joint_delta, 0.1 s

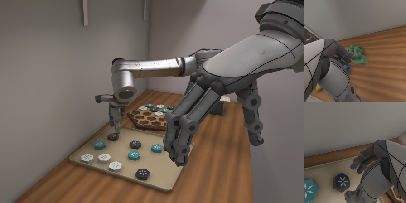R joints 41 63 -33 63 -146 91 -87, 631 -633 59, -1 0 -100, -5 -100 0, 49, tips 13 18 134, 26 83 136, 7 84 136, -11 43 72. L joints 88 41 -64 119 61 -98 92, 613 5 351, 0 0 -100, -100 0 0, 104, tips 9 10 133, 25 -112 135, 6 -113 135, -11 -113 131. Torso joints 777. Base. Camera 793 254 514, -31 -88 -36, -95 32 4

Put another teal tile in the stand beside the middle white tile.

R581455428416508487518501t500500500i500500500m500500500r500500500 L500500501500501500500500 B500500500
